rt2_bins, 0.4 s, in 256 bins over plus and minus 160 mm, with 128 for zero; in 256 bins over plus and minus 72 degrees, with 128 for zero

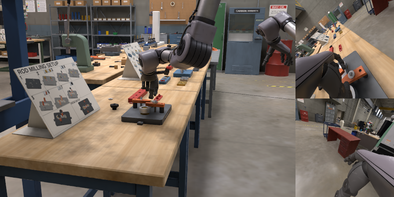R 419 -300 241, 33 -7 -94, -1 -100 6, 96, tips 15 -12 123, 26 105 124, 5 106 125, -16 106 122, -40 102 103. L 441 335 97, 6 3 -100, -91 41 -4, 21, tips 16 -21 108, 23 -71 109, 5 -43 74, -11 -40 66, -27 -38 59. Base. Camera -838 726 440, 93 -27 -25, -28 -96 0

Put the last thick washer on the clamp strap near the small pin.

0 128 128 128 128 128 128 0 128 128 128 128 128 128 128 128 128 128 128 128 128 128 128 116 146 137 128 118 142 197 128 128 128 128 128 128 128 128 128 128 128 128 128 128 128 128 128 128
